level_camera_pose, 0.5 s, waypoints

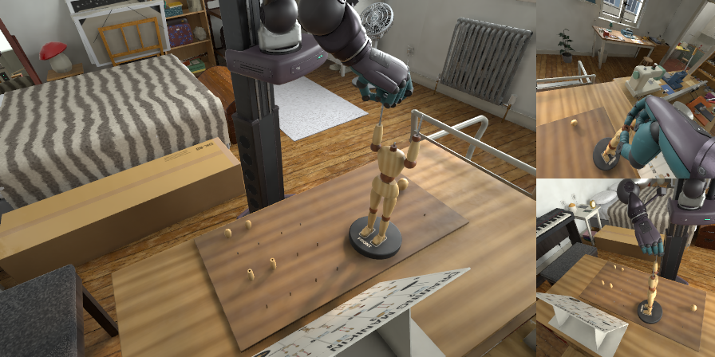R 214 314 591, 13 96 25, 93 -2 -38, 3, tips 17 33 106, 18 59 108, 7 44 66, -10 42 58, -22 40 54. Base. Camera 721, -5 64 76, 100 8 0
R553578398513596525593498462003t500500500i500500500m500500500r500500500l500500500 B500500500

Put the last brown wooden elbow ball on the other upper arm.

R553579398513596525593498462000t500501499i500496498r500500499l501500499
